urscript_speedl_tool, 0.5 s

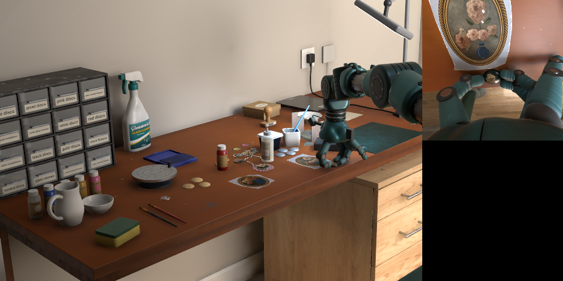R 348 697 1936, -1 100 3, 79 -1 62, 27, tips 0 -25 128, 35 99 132, 12 21 130, -12 21 130, -35 103 129. Camera 1448, -1 30 95, 100 4 0

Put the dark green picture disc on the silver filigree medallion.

speedl(in_tool([0.000, 0.000, 0.000, 0.00, 0.00, 0.00]), a=5)
rq_move(231)
set_thumb([0.000, 0.004, -0.001])
set_index([0.000, -0.017, 0.015])
set_middle([0.000, -0.002, 0.000])
set_ring([0.000, -0.003, -0.001])
set_little([0.000, -0.015, 0.013])
